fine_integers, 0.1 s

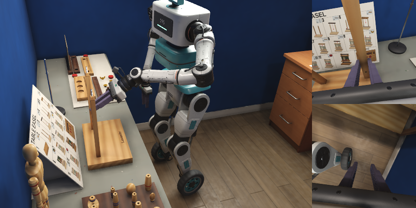R 70 -340 486, 0 0 -100, 0 -100 0, 42. L 634 224 952, 81 -18 -55, -22 -98 0, 23. Base. Camera 954 1382 1728, -42 -73 -54, -88 48 3
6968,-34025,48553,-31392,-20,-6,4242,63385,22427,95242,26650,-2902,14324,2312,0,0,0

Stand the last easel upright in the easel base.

6995,-34014,48600,-31400,-18,27,4242,63378,22521,94753,26771,-2952,14205,13,-1,-2,-1
